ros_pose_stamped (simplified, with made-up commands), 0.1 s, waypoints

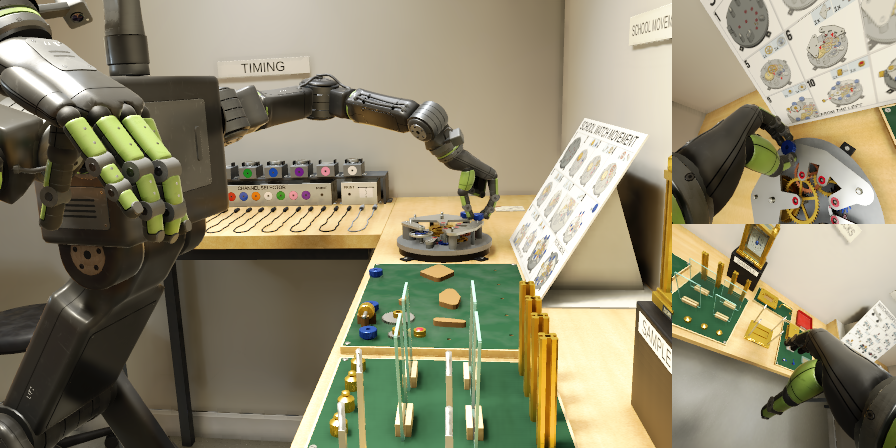R 350 -457 254, 0 0 -100, 100 0 0, 96, tips 15 -12 123, 21 106 124, 4 106 125, -13 107 122, -28 104 102. L 490 479 69, 0 0 -100, -83 -56 0, 17, tips 16 -29 125, 24 -61 126, 6 -61 125, -10 -42 58, -22 -41 53. Base. Camera 683 -835 344, -36 91 -21, 93 35 -5
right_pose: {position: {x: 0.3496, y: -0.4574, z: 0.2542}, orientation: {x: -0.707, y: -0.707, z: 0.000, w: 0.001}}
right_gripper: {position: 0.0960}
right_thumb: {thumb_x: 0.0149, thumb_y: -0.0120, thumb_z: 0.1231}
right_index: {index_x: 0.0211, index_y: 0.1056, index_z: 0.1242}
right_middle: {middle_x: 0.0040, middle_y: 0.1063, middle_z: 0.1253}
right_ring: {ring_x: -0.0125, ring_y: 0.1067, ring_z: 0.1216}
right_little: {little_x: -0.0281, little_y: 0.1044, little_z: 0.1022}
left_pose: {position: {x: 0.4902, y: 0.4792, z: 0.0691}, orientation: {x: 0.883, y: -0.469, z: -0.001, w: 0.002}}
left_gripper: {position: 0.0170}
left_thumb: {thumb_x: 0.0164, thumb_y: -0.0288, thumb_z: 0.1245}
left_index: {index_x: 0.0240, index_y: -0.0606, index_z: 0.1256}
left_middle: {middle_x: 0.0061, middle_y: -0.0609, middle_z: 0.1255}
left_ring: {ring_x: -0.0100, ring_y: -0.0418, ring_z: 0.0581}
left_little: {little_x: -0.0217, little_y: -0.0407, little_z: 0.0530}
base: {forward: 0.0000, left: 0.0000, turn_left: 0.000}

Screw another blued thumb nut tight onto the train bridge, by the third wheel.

right_pose: {position: {x: 0.3498, y: -0.4573, z: 0.2541}, orientation: {x: -0.707, y: -0.707, z: 0.000, w: 0.001}}
left_pose: {position: {x: 0.4899, y: 0.4802, z: 0.0690}, orientation: {x: 0.823, y: -0.568, z: 0.002, w: 0.002}}
left_gripper: {position: 0.0024}
left_thumb: {thumb_x: 0.0170, thumb_y: -0.0371, thumb_z: 0.1226}
left_index: {index_x: 0.0235, index_y: -0.0551, index_z: 0.1237}
left_middle: {middle_x: 0.0061, middle_y: -0.0593, middle_z: 0.1249}
left_ring: {ring_x: -0.0101, ring_y: -0.0417, ring_z: 0.0579}
left_little: {little_x: -0.0217, little_y: -0.0407, little_z: 0.0519}
base: {forward: 0.0001, left: 0.0002, turn_left: 0.000}
